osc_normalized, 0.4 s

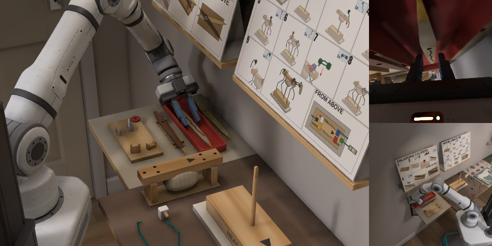R 466 -334 882, -61 -47 -64, 52 -85 13, 28. Base. Camera -977 -483 1802, 84 10 -54, 11 -99 -1

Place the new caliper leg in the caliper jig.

[0.093, -0.030, 0.134, -0.031, -0.116, 0.042, 1.00, 0.000, 0.000, 0.000]
